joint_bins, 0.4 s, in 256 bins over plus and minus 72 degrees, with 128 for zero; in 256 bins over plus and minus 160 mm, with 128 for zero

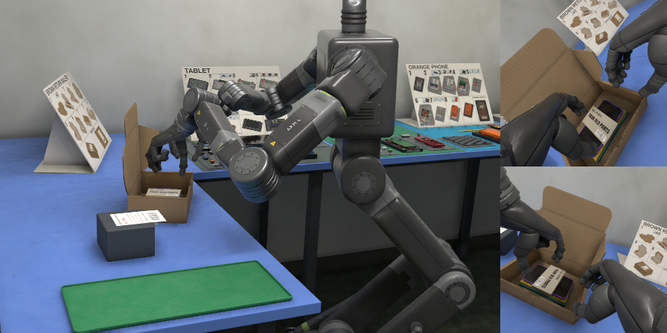R joints 39 45 -55 127 23 -69 73, 439 -99 124, 13 35 -93, 99 1 14, 34, tips 15 22 124, 21 71 126, 4 71 125, -12 72 122, -28 74 109. L joints 48 22 -54 108 32 -83 38, 473 18 117, -2 -4 -100, -91 41 0, 60, tips 15 -10 125, 23 -84 126, 6 -85 126, -10 -41 64, -21 -40 58. Torso joints 284. Base. Camera 290 1723 623, -2 -96 -28, -100 1 4

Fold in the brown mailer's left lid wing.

132 125 126 127 131 125 123 91 128 128 128 128 128 128 128 128 128 128 128 128 128 128 128 110 158 151 142 161 146 119 165 128 128 128 128 128 127 128 128 128 128 128 129 128 129 129 128 128 128 128
